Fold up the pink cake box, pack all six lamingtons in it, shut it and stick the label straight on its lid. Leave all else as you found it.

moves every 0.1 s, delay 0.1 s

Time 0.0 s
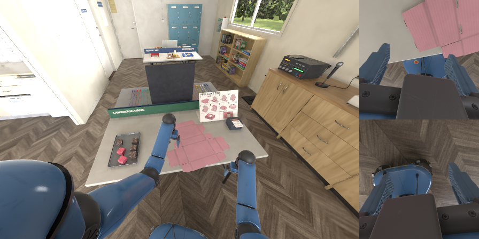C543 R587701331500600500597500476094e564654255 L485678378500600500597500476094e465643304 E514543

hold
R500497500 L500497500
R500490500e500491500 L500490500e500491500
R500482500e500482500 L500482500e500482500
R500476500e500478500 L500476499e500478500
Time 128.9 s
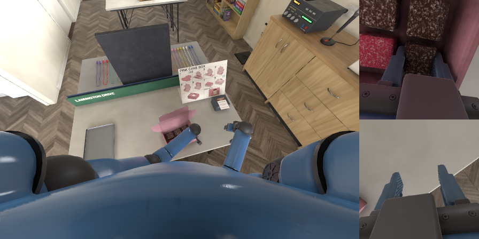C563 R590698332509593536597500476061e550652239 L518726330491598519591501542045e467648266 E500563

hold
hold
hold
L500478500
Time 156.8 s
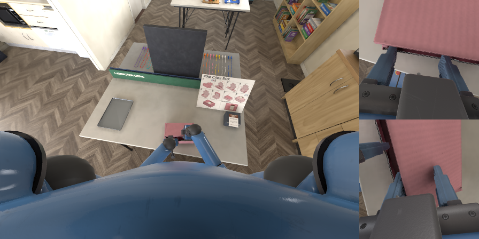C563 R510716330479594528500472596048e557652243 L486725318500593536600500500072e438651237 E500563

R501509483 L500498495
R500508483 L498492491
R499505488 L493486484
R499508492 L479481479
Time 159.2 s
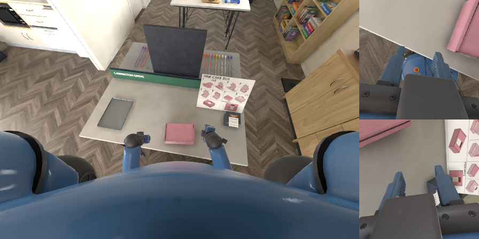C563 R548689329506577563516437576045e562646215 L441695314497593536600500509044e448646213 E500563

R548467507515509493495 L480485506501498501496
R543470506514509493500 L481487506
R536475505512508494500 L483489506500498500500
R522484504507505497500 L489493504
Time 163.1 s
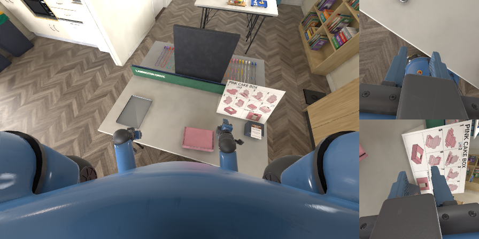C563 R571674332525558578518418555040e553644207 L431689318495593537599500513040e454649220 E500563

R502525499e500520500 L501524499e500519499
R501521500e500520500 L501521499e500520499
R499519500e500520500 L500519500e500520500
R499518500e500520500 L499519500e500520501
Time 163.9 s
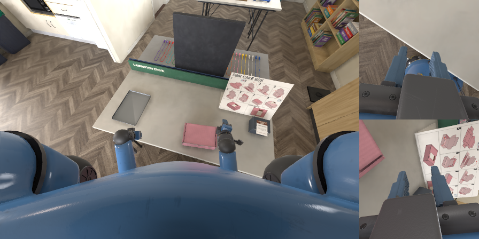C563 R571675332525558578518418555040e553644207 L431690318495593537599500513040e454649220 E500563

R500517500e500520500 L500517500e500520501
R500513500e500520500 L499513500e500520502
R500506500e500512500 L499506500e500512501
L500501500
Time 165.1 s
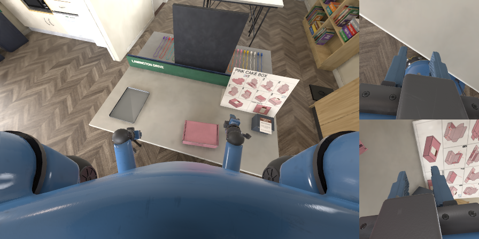C563 R586674342528558577518418555040e547647218 L431688318495593537599500513040e454648220 E500563

R544501522500499501500
R545502514501496502500
R545504505501494504500
R543505491501493504500
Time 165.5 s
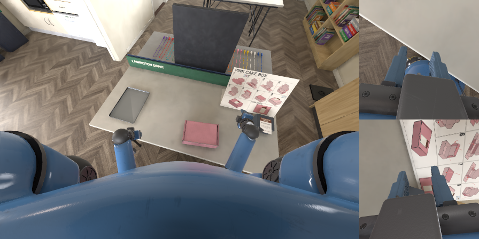C563 R606675350524558578518418555040e548651236 L431688318495593537599500513040e454648220 E500563

R539507479502494504500
R533508468501496503500
R528509461
R523510457500502498500
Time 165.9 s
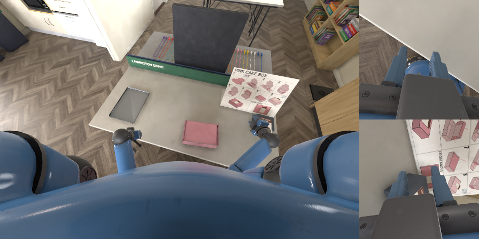C563 R623678339515557581518418555040e550652244 L431688318495593537599500513040e454648220 E500563

R521511456499505497500
R525511459498506496500
R530511464498506496500
R533509476499504497500
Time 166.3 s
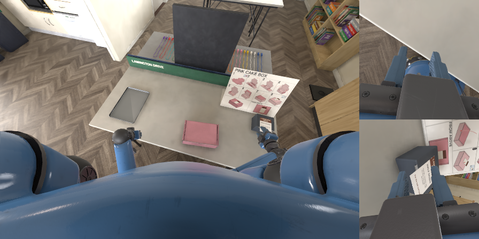C563 R634682320522557579518418554040e547652244 L431688318495593537599500513040e454648220 E500563

R532506488
R520503495499501500500
hold
hold
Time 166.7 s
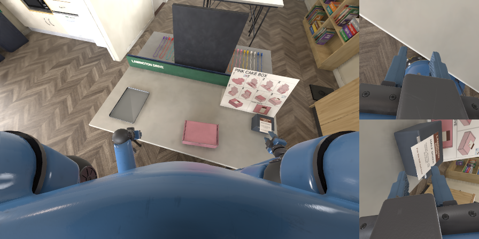C563 R644685315525557578518418554040e552652247 L430688318495593537599500513040e454648220 E500563

hold
hold
R504509514
R508516526
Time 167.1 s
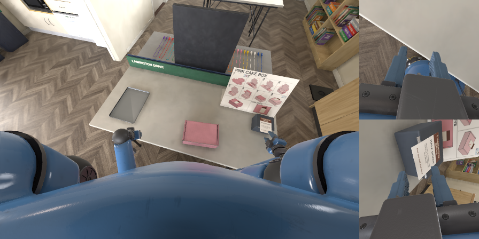C563 R644685315526557578518418555040e553652247 L431688318495593537599500513040e454648220 E500563

R508513526
R506508519
R503504511
R501501505
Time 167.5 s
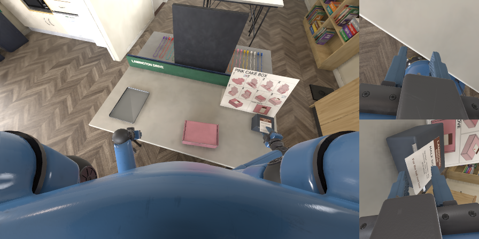C563 R647690325525558578518418555040e558652249 L431688318495593537599500513040e454648220 E500563

hold
L500500500
R500500500500500500460
hold
hold
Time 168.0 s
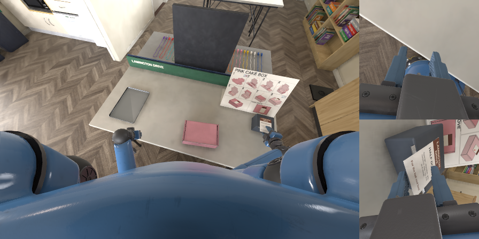C563 R648690327526558578518418555040e559652249 L431688318495593537599500513040e454648220 E500563

hold
hold
hold
hold
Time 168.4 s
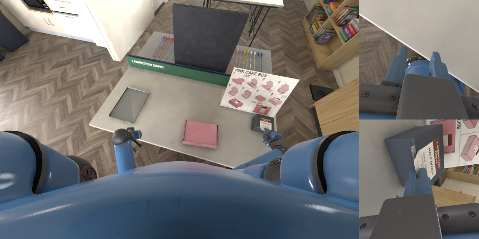C563 R648689327526557578518418554001e560652249 L431688318495593537599500513040e454648220 E500563

hold
R499503498
R499498497
R499490496
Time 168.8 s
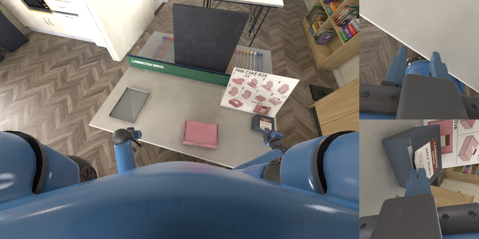C563 R648689327526556579518417553000e560652249 L431688318495593537599500513040e454648220 E500563

R498477494
R497468493
R497464492
R497465492
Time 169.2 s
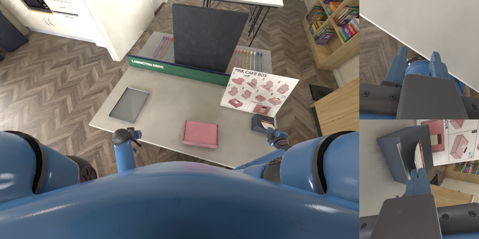C563 R647679325526557578518418555000e558652249 L431688318495593537599500513040e454648220 E500563

R499479495
R500493499
hold
hold
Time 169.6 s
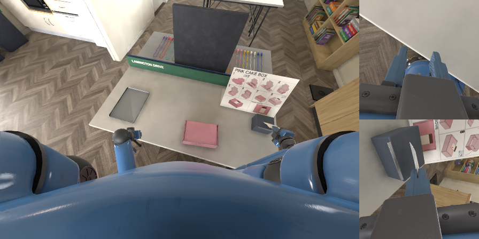C563 R646671323526558578518418555000e558652248 L431688318495593537599500513040e454648220 E500563

R482495512500499499500
R464490524499499499500
R459487530499500499500
R461486531499500499500
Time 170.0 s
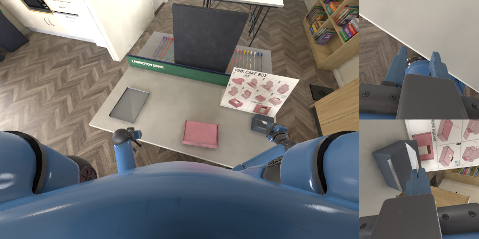C563 R636668330526558577517419556000e554652247 L431688318495593537599500513040e454648220 E500563

R461486531499500499500
R460487528499500499500
R456489522499499499500
R452492516499499499500
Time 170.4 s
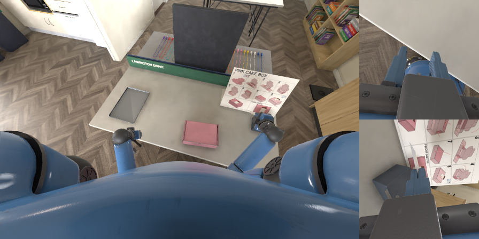C563 R621663341527559576516419557000e551652243 L431688318495593537599500513040e454648220 E500563

R450494508499499499500
R449497500499498500500
R449501492499497501500
R450504486499497501500
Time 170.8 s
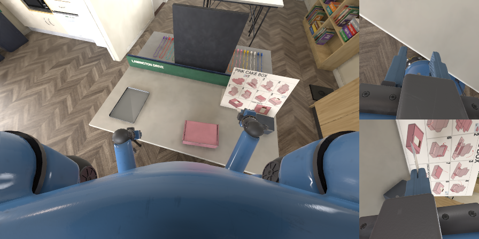C563 R599660345527560575514420559000e548651235 L431688318495593537599500513040e454648220 E500563

R452505482499497501500
R452505480499496502500
R452505479500496502500
R452506479500496502500
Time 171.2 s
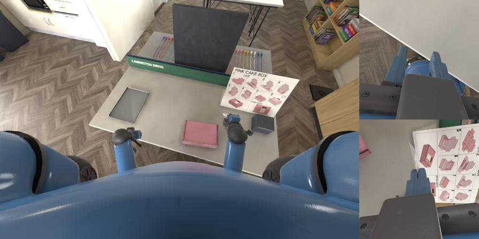C563 R574662337522562575512422561000e549647218 L431688318495593537599500513040e454648220 E500563

R453507478499496502500
R454507478499496502500
R454506479499496502500
R454506480499496502500
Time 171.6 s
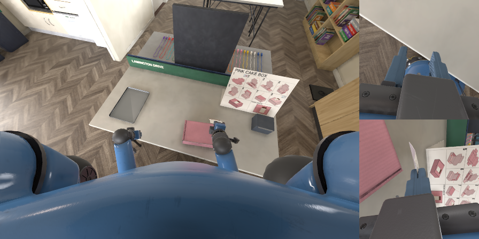C563 R553665327516563576511422562000e563643207 L431688318495593537599500513040e454648220 E500563

R460504484
R467503489499498501500
R480502495
hold
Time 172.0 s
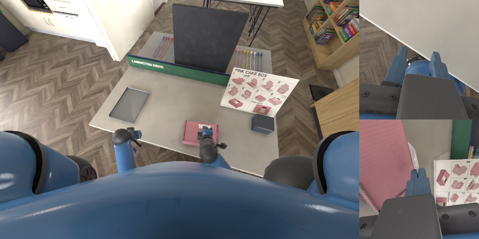C563 R537667321512564576510423563000e580642215 L431688318495593537599500513040e454648220 E500563

hold
R500500499
hold
R500501500
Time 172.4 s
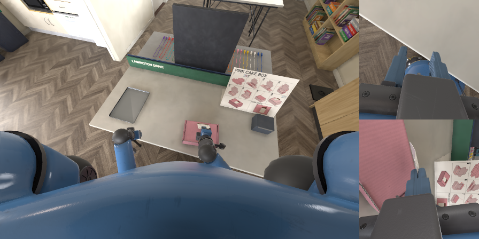C563 R537667321512564576510423563000e581643216 L431688318495593537599500513040e454648220 E500563

R500508500
R500516500
R500517499
R500513499
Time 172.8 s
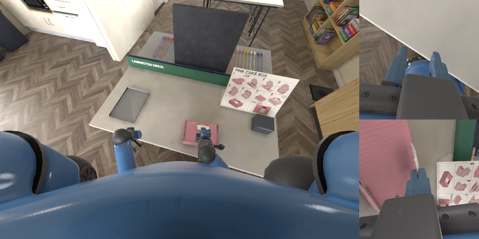C563 R537671321512564576510423563000e581642216 L431688318495593537599500513040e454648220 E500563

R500509500
R500506500
R499509495
R498515489
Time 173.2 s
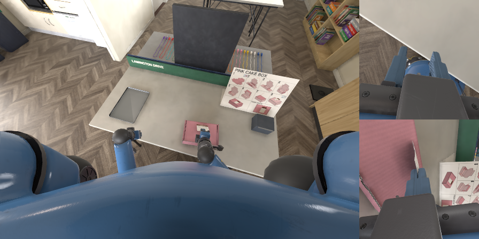C563 R537675320512564576510423563000e582642215 L431688318495593537599500513040e454648220 E500563

R498519488
R499521489
R499522492
R499522496500500500510
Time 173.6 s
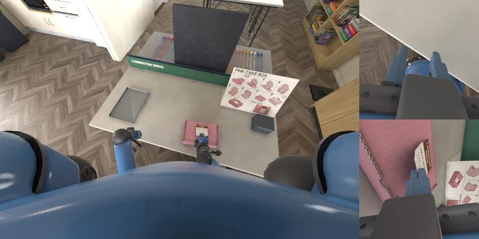C563 R536683316512564576510423563000e587641216 L431688318495593537599500513040e454648220 E500563

R500514498500500500509
hold
R500500500
hold
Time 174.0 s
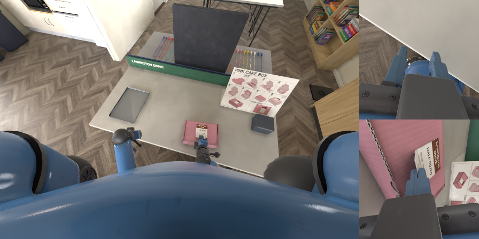C563 R536689315512564576510423563000e588640217 L431688318495593537599500513040e454648220 E500563

hold
hold
hold
hold
hold
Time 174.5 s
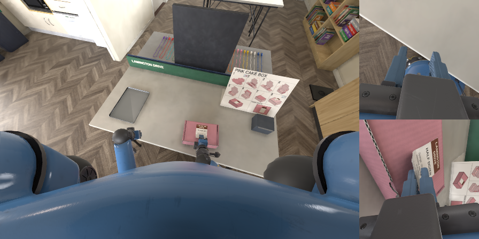C563 R536689315512564576510423563008e588640217 L431688318495593537599500513040e454648220 E500563

R499500499499500500500
R499499494497500501500
R498497489495500501500
R498495487491500501500
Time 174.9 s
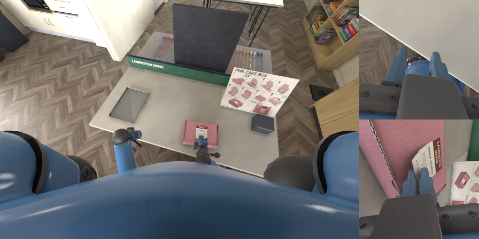C563 R536689313511566574510425566008e588640217 L431688318495593537599500513040e454648220 E500563

R498492487488500502500
R499490490487500502500
R499490494486500502500
R500494504488500502500
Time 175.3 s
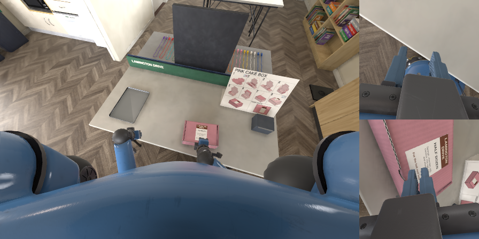C563 R535685308510579561512438578008e587640216 L431688318495593537599500513040e454648220 E500563

R501499513491500501500
R502501511494500501500
hold
hold
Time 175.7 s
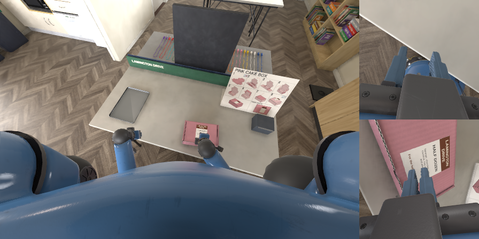C563 R535685311508586551513448585008e576644216 L431688318495593537599500513040e454648220 E500563

hold
hold
R501509512499500500500
R503518522
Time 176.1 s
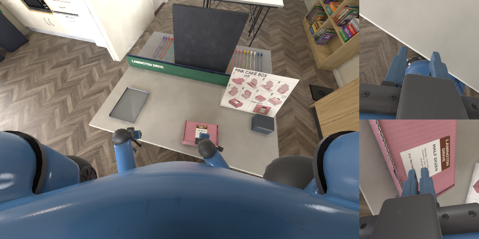C563 R535685311507586551513449585008e575644216 L431688318495593537599500513040e454648220 E500563

R502518516499500500500
R501514505
R500507499
hold
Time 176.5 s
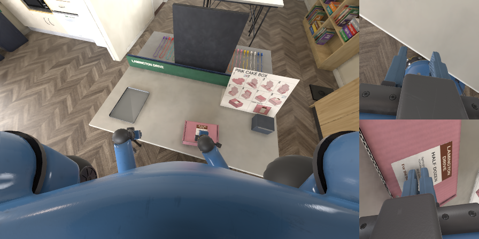C563 R536692318507586550513450585008e570646218 L431688318495593537599500513040e454648220 E500563

R500498499
R501493502
R503492518
R504495531
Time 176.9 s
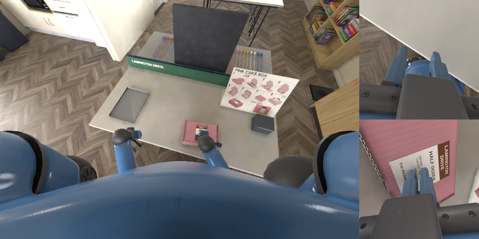C563 R536690319507587549513450586008e570646219 L431688318495593537599500513040e454648220 E500563

R503503524
R501509508
R501507500
hold
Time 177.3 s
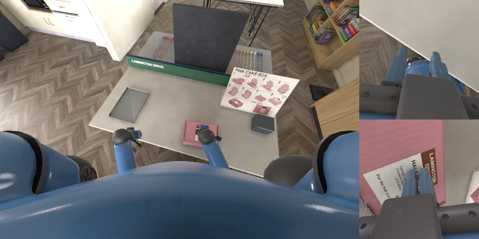C563 R538691327507587550513450586008e564649224 L431688318495593537599500513040e454648220 E500563

R501498499
R501493502
R503492518
R505496531
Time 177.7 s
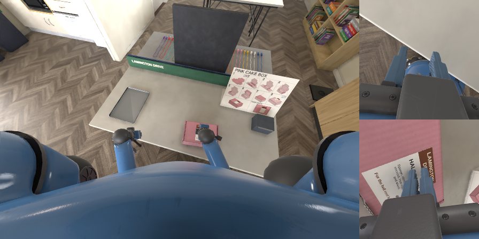C563 R538690328507587550513450586008e563649225 L431688318495593537599500513040e454648220 E500563

R503503524
R501509508
R500507500
hold
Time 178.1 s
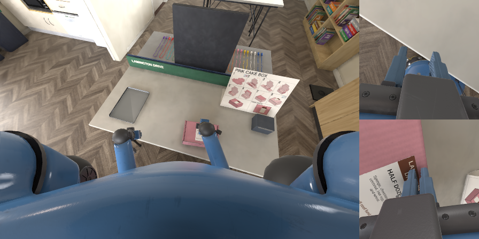C563 R539691336507587550513450586008e559651232 L431688318495593537599500513040e454648220 E500563

hold
hold
R500493499
R501482498499501500520
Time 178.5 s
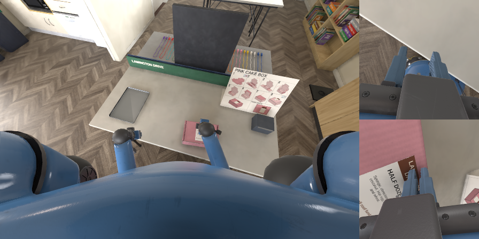C563 R539691337507586550513449585008e559651232 L431688318495593537599500513040e454648220 E500563

R506468495
R514461490500500500529
R527466488
R540475488500500500516
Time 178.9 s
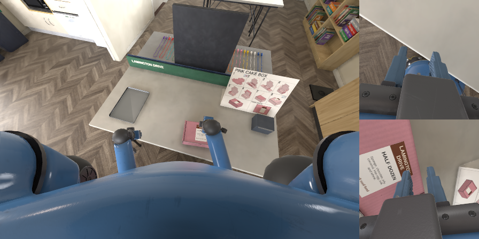C563 R544677333507587549513450586034e559651231 L431688318495593537599500513040e454648220 E500563

R547481490
R548483492500500500506
R548484492
R548485491500500499506
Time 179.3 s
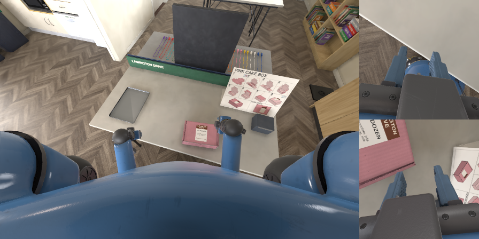C563 R564668329507587549513450586049e553650227 L431688318495593537599500513040e454648220 E500563

R548488487
R548489483500501499505
R547490480
R544492481
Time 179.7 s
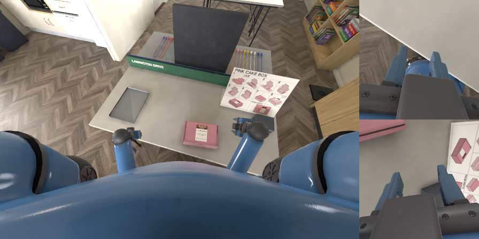C563 R585663322507586550513450585060e547651232 L431688318495593537599500513040e454648220 E500563

R527495488
R509499496
hold
hold
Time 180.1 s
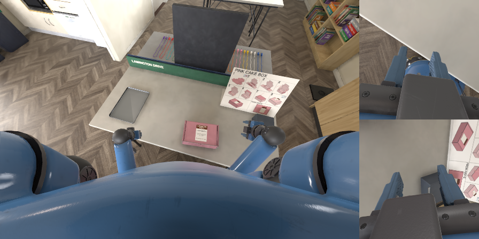C563 R594661318508586550513450585060e545651236 L431688318495593537599500513040e454648220 E500563

hold
hold
hold
hold
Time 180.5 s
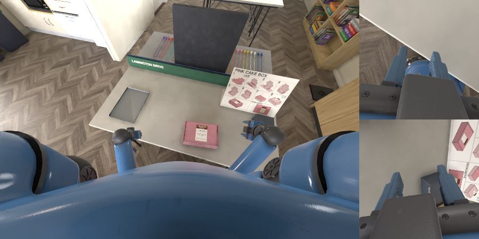C563 R594661318508587549513450586060e545651236 L431688318495593537599500513040e454648220 E500563

hold
hold
hold
hold
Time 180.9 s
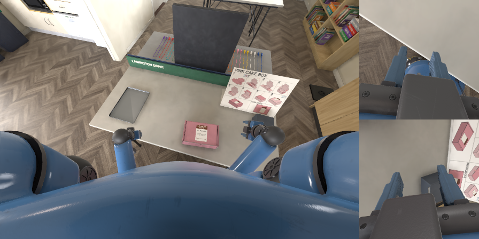C563 R594661318508587549513450586060e545651236 L431688318495593537599500513040e454648220 E500563

done
